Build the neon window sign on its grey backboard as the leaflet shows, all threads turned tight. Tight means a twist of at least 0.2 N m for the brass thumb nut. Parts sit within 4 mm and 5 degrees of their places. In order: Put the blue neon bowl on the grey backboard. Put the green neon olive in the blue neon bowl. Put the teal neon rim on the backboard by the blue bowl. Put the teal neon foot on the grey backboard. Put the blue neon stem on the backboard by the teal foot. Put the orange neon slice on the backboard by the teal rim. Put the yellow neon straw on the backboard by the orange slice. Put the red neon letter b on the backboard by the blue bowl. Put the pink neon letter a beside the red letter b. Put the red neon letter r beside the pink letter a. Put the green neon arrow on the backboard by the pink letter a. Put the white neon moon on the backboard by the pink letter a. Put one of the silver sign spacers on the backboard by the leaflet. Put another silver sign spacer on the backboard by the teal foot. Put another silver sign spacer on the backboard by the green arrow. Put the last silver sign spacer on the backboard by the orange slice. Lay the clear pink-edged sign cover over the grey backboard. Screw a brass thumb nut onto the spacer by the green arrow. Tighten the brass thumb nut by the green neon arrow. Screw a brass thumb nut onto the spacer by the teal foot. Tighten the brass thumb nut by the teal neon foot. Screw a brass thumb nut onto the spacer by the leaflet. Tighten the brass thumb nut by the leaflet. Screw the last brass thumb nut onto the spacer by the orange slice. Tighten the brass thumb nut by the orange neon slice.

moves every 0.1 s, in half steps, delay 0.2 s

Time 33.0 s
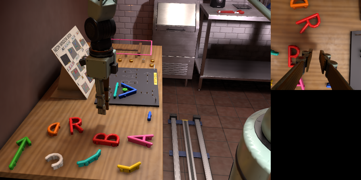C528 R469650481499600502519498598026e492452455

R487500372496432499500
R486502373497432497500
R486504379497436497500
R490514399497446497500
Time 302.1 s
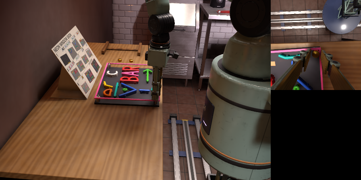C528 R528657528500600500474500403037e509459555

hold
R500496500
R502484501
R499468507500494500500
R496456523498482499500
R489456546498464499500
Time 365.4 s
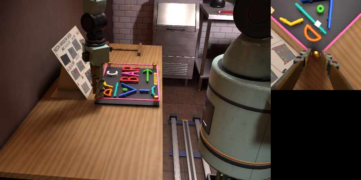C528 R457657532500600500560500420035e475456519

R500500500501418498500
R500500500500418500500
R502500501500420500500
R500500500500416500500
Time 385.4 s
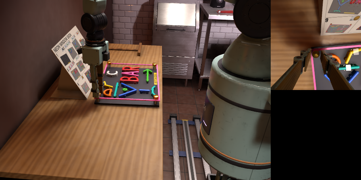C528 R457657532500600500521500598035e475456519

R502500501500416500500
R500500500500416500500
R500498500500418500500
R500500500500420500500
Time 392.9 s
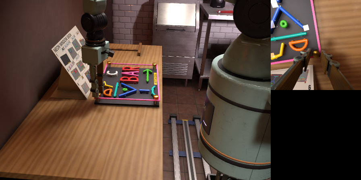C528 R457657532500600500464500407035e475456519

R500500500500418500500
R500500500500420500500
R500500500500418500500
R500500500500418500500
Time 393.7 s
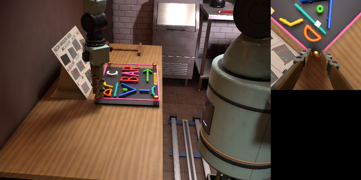C528 R457657532500600500565501424035e475456519

R500500500501420498500
R500500500498420499500
R502500501498420499500
R500500500500416500500
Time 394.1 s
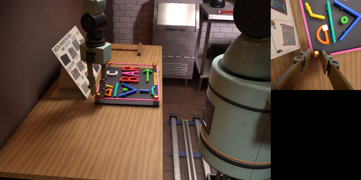C528 R457657532500600501595500468035e475456519

R498500499500416500500
R500500500500418500500
R500500500500420500500
R500500500500420500500
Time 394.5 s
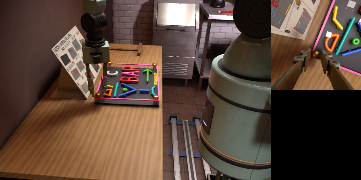C528 R457657532500600500594500535035e475456519

R500500500500420500500
R500500500500420500500
R500500500501420498500
R500500500501420498500
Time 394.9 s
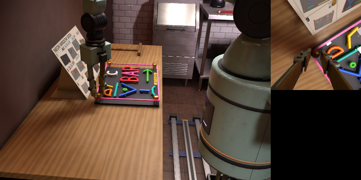C528 R457657532500600500564500577035e475456519

R500500500500420500500
R500500500500420500500
R500500500500418500500
R500500500500418500500
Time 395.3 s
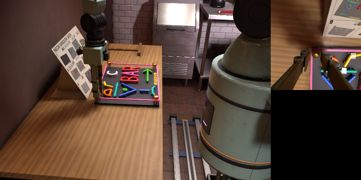C528 R457657532500600501510499600035e475456519

R502500501500418500500
R500500500500420500500
R500500500500420500500
R500500500500420500500
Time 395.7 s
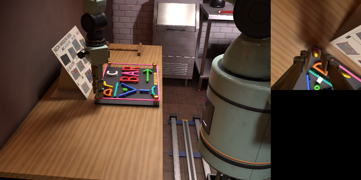C528 R457657532500600500451499587035e475456519

R500500500500420500500
R500500500501446498500
hold
R500500500500498500500
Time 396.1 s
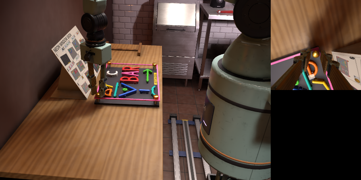C528 R457657532500600500410500544035e475456519

R500500500500500500478
hold
hold
hold
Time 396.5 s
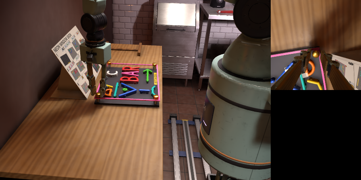C528 R457657532500600501406500535035e475456519

hold
hold
hold
hold
R500500500500534500500
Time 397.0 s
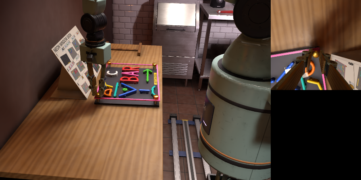C528 R457657532500600501406500535025e475456519

R500500500500570500500
R500500500499584502500
R500500500499582502500
R499500502500582500500
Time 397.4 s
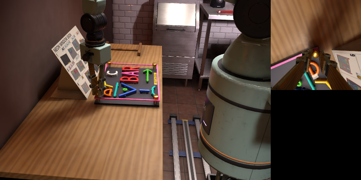C528 R457657532500600501423500564025e475456519

R499500502501582498500
R500500500500582500500
R500500500500584503500
R500500500500584500500
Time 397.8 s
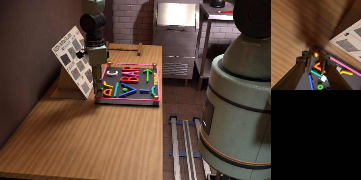C528 R457657532501600500473500596025e474456519

R499500502500582500500
R500500500500584500500
R500500500500584500500
R499500502500584500500
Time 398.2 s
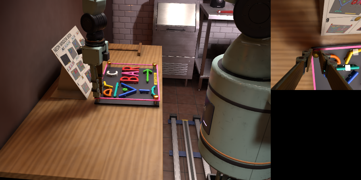C528 R457657532500600500534500594025e475456519

R500500500502582501500
R500500500502582501500
R500500500500582500500
R499500502499584502500
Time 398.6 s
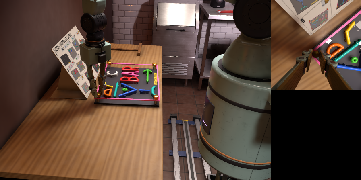C528 R457657532500600501586500551025e475456519

R500500500499584502500
R500500500502584501500
R500498500500582500500
R500498500500584500500
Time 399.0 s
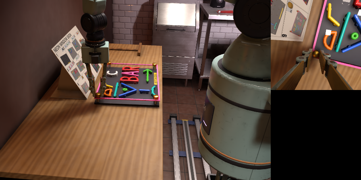C528 R457657532500600500600500491025e475456519

R500498500500586500500
R500498500500566500500
R500498500500532500500
R500498500502510501500
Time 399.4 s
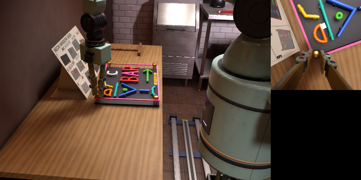C528 R457657532501600500580500440025e475456519

hold
R500500500500502500500
hold
hold
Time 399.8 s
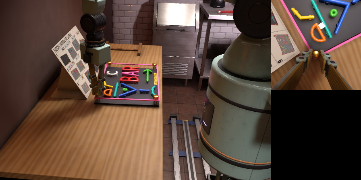C528 R457657532500600501577500436025e474456519

hold
R500500500499534502500
R500500500499566502500
R500500500500558500500
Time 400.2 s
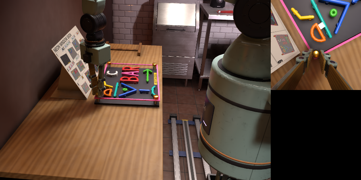C528 R457657532500600501575500434025e474456519

hold
R500500500500506500500
hold
R500500500500500500512
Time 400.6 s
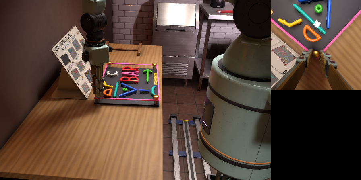C528 R457657532500600500551500414026e475456519

hold
R500498500
hold
hold
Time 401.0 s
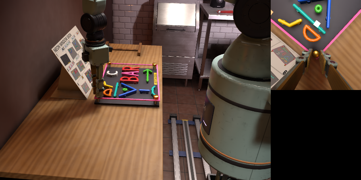C528 R457657532500600500550500414030e475456519

hold
hold
R500490500
R500478500
R503456500500500500503
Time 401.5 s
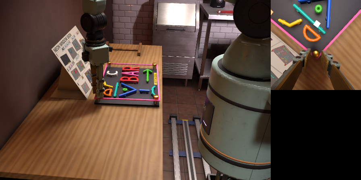C528 R457657532500600500550500414038e475456519

R506436500500500500518
R517418499
R533408499500500500532
R543408500
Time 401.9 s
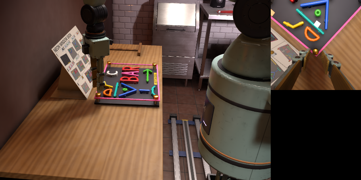C528 R459643532500600501551501414054e482444515

R547412498498502499512
R540430497
R528452498498500496500
R514476499
